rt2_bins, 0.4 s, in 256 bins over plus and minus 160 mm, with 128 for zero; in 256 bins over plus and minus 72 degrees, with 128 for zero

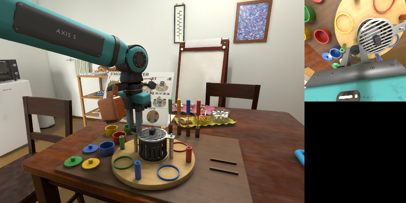R 490 -176 124, 0 0 -100, -16 -99 0, 24. Camera 36 -459 359, 87 41 -27, 42 -91 -3

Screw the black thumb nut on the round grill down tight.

0 128 128 128 128 128 128 164
